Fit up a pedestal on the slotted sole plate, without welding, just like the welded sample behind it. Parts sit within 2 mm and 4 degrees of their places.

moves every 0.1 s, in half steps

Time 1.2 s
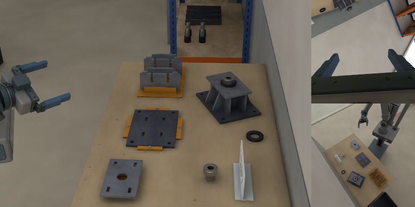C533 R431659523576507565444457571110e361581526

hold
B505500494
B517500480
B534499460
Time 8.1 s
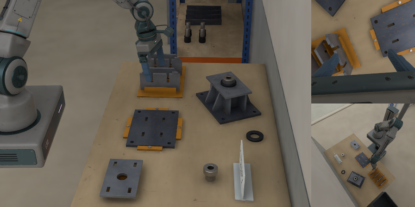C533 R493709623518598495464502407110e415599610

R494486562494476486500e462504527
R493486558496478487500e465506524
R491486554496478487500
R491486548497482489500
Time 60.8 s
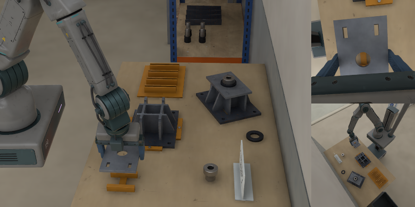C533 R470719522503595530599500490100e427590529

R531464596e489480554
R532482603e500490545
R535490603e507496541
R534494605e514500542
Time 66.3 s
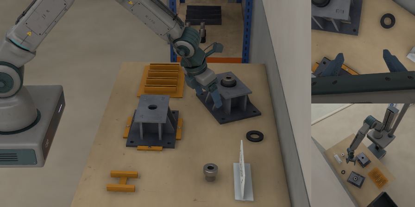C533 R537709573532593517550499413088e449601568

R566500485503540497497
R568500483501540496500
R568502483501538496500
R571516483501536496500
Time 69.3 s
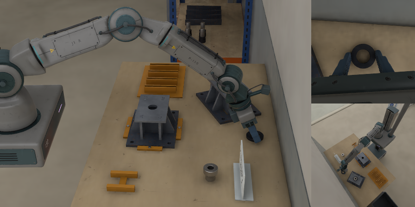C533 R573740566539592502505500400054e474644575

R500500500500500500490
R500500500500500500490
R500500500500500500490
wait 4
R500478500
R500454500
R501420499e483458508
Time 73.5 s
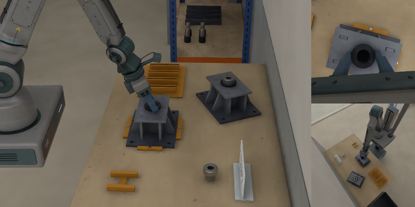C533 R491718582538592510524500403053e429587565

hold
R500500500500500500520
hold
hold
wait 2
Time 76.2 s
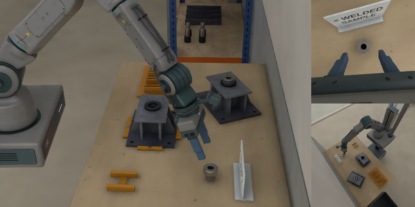C533 R527717518534594491474500403067e452603558

R500500497
hold
hold
R506520500
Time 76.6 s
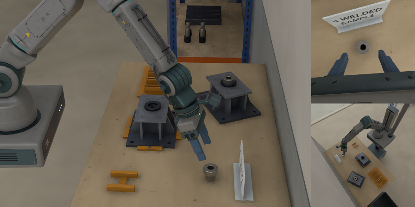C533 R527717518534594491474500403067e452604558

R510542499
R514564497
R518566496
R517558497
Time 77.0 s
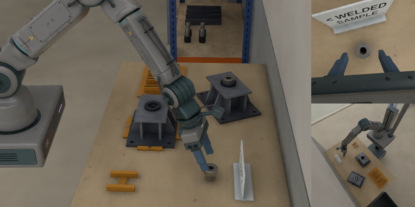C533 R530728517534594491474500404067e458610555

R514544497
R507524499
hold
hold
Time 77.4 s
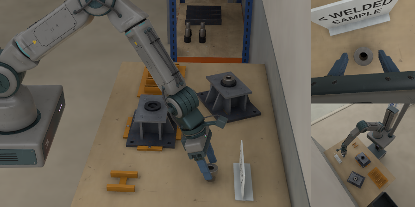C533 R532734517534594491474500403067e461614553

hold
hold
R500500500500500500460
R500500500500500500460
R500500500500500500460
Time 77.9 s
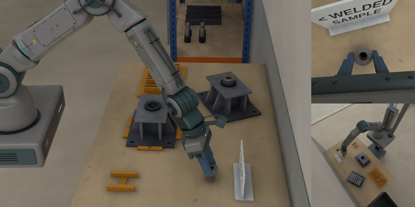C533 R532734517534594491474500403040e461614553

R500500500500500500460
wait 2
R500480500
R500454500
R500420500
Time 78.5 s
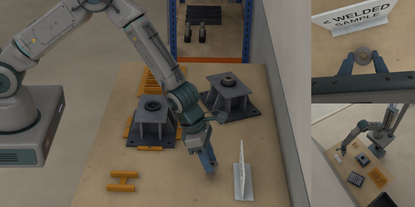C533 R532728517534594491474500403040e459612554

R494398506500498500500
R487390521500494500500e446442539
R474398542500490500500e439440541
R459426569500486500500e433442538
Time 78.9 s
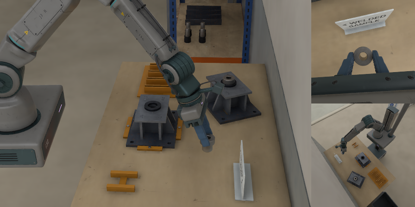C533 R528708522534594492478500402040e449601561

R448454586500482500500e431446532
R439480597500478500500
R436492600500478500500
R435498602500478500500
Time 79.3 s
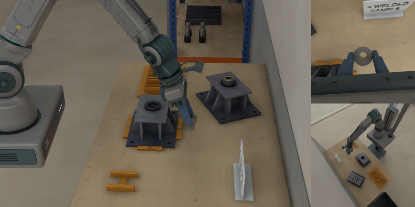C533 R516704542536593497493500400040e436591567

R436498603500478500500
R436498603501476501500
R435498605501476501500
R435498602501478501500
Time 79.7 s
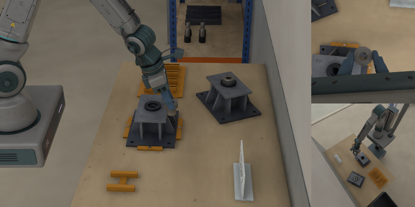C533 R503704562535594503509500400040e425585570

R435498602500478500500
R438502596500478500500
R445504586500480500500
R465514558501488501500
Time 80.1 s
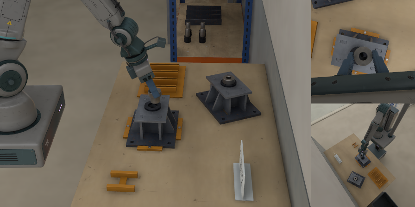C533 R492705580535593508523500403040e416582573

R483522528501494501500
R496518507
hold
R499498499
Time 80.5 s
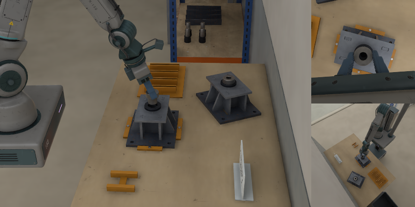C533 R490708582534594509524500403040e417583574

hold
hold
R500500500
R500504500
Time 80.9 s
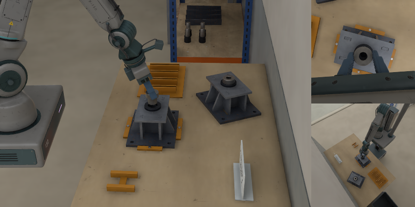C533 R490708582534594509524500403040e417583574

R500508500
R500510500
R500510500
R500510500
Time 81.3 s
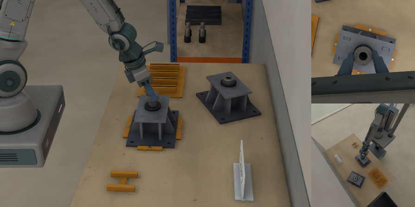C533 R491710582534594509524500403040e419584573

R499510499
R499510499
R499510499
R500510500
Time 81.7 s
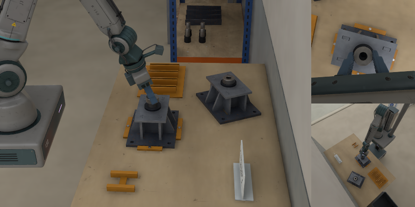C533 R490712582534594509524500403040e421584573

R500510500
R500510500
R500510500
R500510500
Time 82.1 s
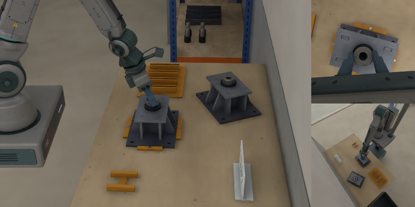C533 R490715582534594509524500403040e423585572

R500510500
R499510499
R500506500
hold
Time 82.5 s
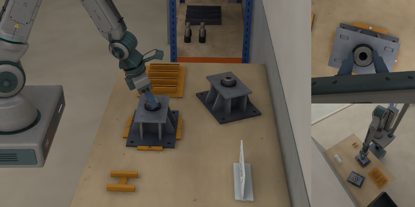C533 R490716582534594509524500403040e425586571

R500502500
hold
hold
R500498500
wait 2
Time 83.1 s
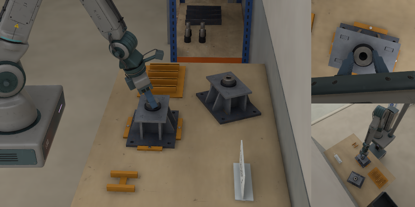C533 R490716583534594509524500403040e425586571

hold
R500500500500500500520
hold
hold
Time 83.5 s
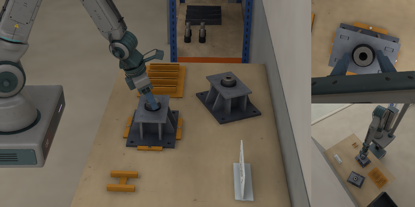C533 R490716583534594509524500403060e425586571

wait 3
R497484497
R494466497
R486440497
R476424496
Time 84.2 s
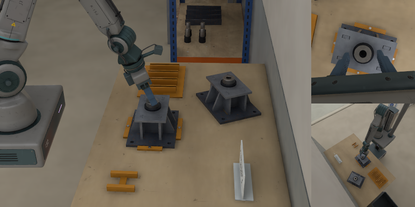C533 R489710582534594509524500403060e419583573

R456420490
R436426484
R419444479
R410458477
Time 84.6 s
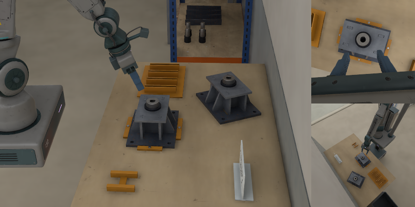C533 R478695579534594509524500403060e398577564

R411470479
R428476481
R460484489
R486494497
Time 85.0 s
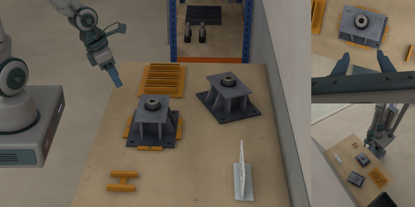C533 R463690575534593509524500403060e384576547

hold
hold
hold
hold
